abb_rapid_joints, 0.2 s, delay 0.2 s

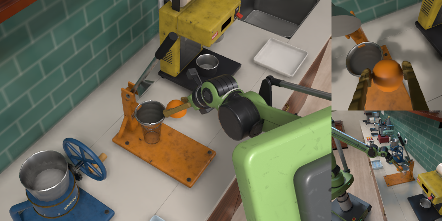R joints -22 8 117 8 50 -14, 724 309 198, 53 35 -77, 55 -84 0, 64. Torso joints 193. Camera -86 476 1140, 64 -10 -76, -17 -99 -1
MoveAbsJ [-22.3,8.2,117.3,8.4,50.5,-14.1], vmax, fine, tool0;
g_MoveTo 63.9;
Set_torso [193.4];

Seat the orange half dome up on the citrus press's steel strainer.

MoveAbsJ [-26.6,13.5,116.9,8.8,50.1,-14.4], vmax, fine, tool0;
g_MoveTo 60.0;
